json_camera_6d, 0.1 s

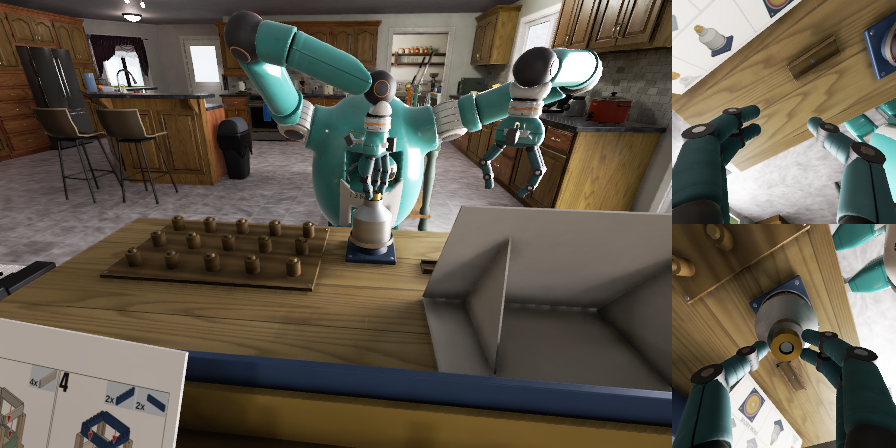R 93 -83 793, -1 91 42, 49 -36 79, 35, tips 0 -26 145, 12 27 147, -12 25 147. L 377 -85 706, -1 91 41, -76 -28 59, 52, tips 0 35 146, 12 -34 147, -12 -34 147. Base. Camera 423, 0 -91 -42
{"right": {"position": [0.093, -0.083, 0.793], "rotation": [-0.869, -0.213, 0.447, 0.495, -0.357, 0.792], "gripper": 0.035, "thumb": [0.000, -0.026, 0.145], "index": [0.012, 0.027, 0.147], "middle": [-0.012, 0.025, 0.147]}, "left": {"position": [0.377, -0.085, 0.706], "rotation": [-0.652, 0.310, -0.692, -0.758, -0.276, 0.591], "gripper": 0.052, "thumb": [0.000, 0.035, 0.146], "index": [0.012, -0.034, 0.147], "middle": [-0.012, -0.034, 0.147]}, "base": [0.000, 0.000, 0.000]}

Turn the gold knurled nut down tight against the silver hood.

{"right": {"position": [0.094, -0.083, 0.793], "rotation": [-0.999, -0.027, 0.039, 0.046, -0.414, 0.909], "gripper": 0.037, "thumb": [0.000, -0.026, 0.145], "index": [0.012, 0.027, 0.147], "middle": [-0.012, 0.026, 0.147]}, "left": {"position": [0.378, -0.085, 0.706], "rotation": [-0.652, 0.310, -0.692, -0.758, -0.276, 0.591], "gripper": 0.053, "thumb": [0.000, 0.036, 0.146], "index": [0.012, -0.035, 0.147], "middle": [-0.012, -0.034, 0.147]}, "base": [0.000, 0.000, 0.000]}
